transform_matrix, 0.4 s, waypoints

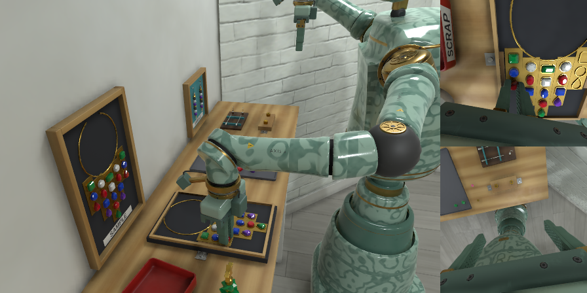R 334 -100 300, 0 0 -100, 0 -100 0, 110. L 440 559 32, -2 1 -100, -25 -97 0, 12. Base. Camera 301 1080 558, 23 -84 -49, -97 -25 -4
right matrix: 1.000 0.001 -0.001 0.334 0.001 -1.000 0.000 -0.100 -0.001 0.000 -1.000 0.300; gripper: 0.110
left matrix: 0.967 -0.254 -0.015 0.440 -0.253 -0.967 0.007 0.559 -0.017 -0.003 -1.000 0.032; gripper: 0.012
base: 0.000 0.000 0.000

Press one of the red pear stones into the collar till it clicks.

left matrix: 1.000 -0.017 -0.010 0.439 -0.017 -1.000 0.003 0.559 -0.010 -0.003 -1.000 0.044; gripper: 0.007
